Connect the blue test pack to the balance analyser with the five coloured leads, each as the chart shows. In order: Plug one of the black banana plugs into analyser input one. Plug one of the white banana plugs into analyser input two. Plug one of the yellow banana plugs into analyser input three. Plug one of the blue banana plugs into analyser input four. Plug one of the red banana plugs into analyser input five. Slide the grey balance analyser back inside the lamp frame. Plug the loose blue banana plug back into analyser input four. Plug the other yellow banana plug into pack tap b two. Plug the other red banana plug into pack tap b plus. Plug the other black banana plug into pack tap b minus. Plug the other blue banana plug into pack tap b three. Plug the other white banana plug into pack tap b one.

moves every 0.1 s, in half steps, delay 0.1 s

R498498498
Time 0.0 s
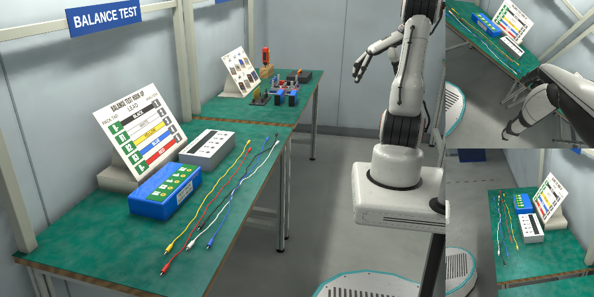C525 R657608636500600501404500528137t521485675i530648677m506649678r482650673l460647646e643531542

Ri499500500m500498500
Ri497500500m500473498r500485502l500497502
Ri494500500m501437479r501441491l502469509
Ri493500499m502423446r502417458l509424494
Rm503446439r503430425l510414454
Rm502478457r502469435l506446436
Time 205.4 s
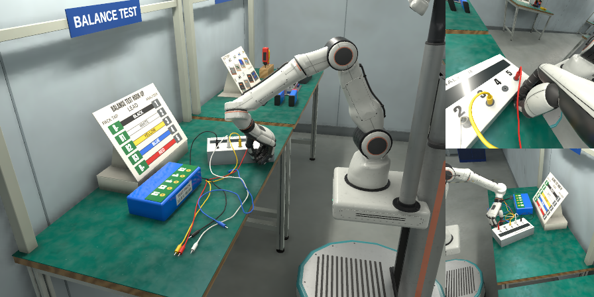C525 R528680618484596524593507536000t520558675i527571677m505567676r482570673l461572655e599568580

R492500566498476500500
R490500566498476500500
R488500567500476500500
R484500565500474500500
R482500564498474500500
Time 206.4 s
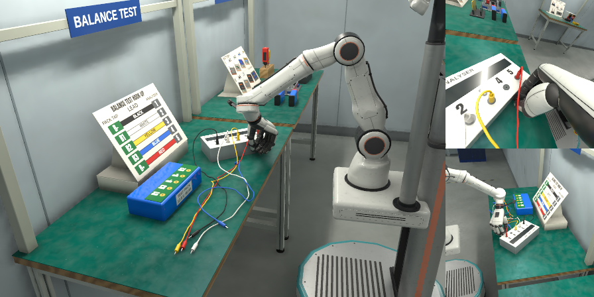C525 R527680640477596517577507563000t520559675i527572677m505567677r482570673l461572655e606566583

R499498492
R505498483
R511498478
R513500480
R510500486
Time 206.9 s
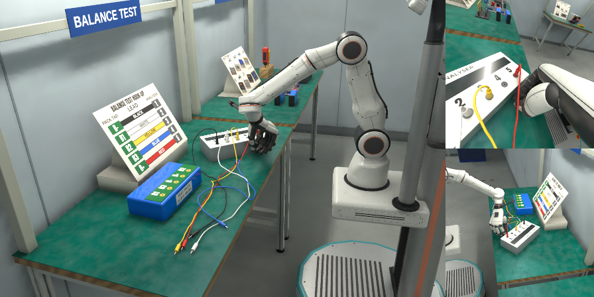C525 R528680637476596517575507565000t520559675i529572677m505567677r482570673l461572655e609565582

hold
hold
hold
Rt503518493i499489495m501500498r500504500l500504500
R504498501t502510496i500494497m500502499
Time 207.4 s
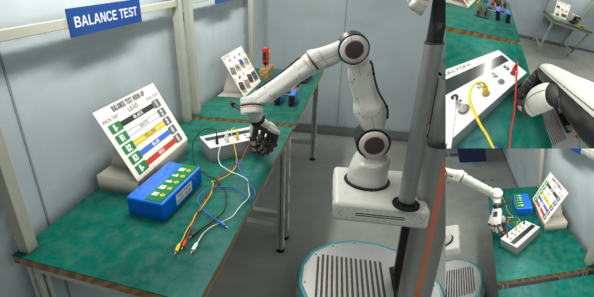C525 R529680636476596517575507566000t520559675i529572677m505567677r482570673l461572655e609565582

R515498506t501502498i501498499m500503500
R526500510t501496500i501501500m499503501
R535500515
R537500516m500502501
R537500516t501508498i499495499m501498500
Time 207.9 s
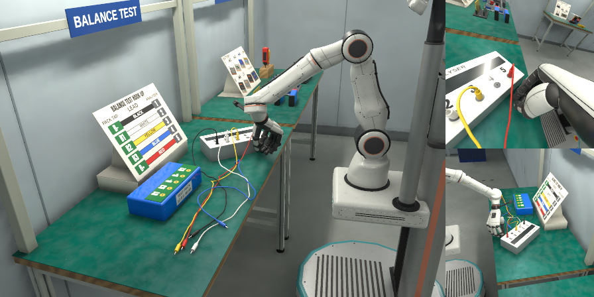C525 R535680638476596516575507566000t521556675i531573677m505572677r482574673l461576655e614563581

R534500521t502519493i499489496m501495498
R525500526t500497502i500502501m500501501
R515502532t500496502
R506502536m500502501
R498500539500498500500t500501501
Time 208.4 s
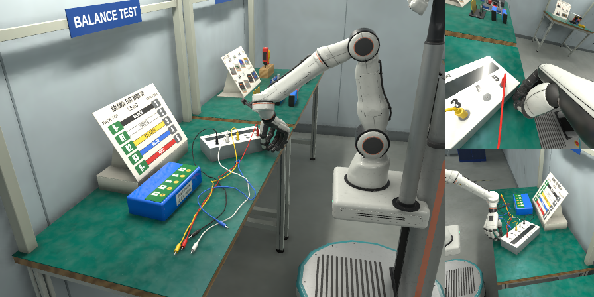C525 R542681645476596516575508566000t521555676i530573678m506573678r482574673l461576655e617563582

R493498544502492500500
R492498552502488500500
R491498554500488500500t501504498i501504501m500499499
R489498555500488500500
R486496553500486500500
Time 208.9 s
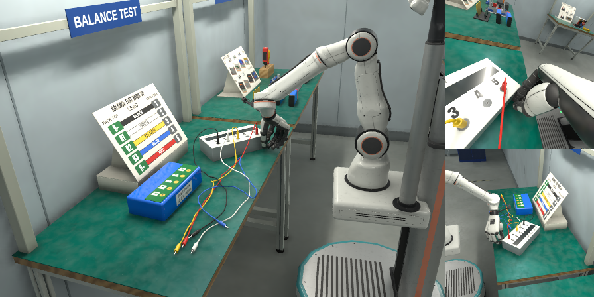C525 R542681654476596515571507570000t519553677i529567676m506572678r482574673l461576655e617563584

R486496553498486500500
R486498551498488500500i501505502
R487496543500490500500
R500496522500492500500
R517494503500494500500
